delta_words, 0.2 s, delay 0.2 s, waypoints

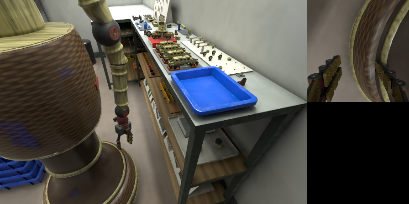R -225 837 604, -9 99 -10, -65 -14 -75, 70. Base. Camera 1052, -2 62 78, 100 4 0

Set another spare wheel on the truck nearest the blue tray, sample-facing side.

R left 8 down 1 away 7 tipaway 1 ccw 1 B501500500
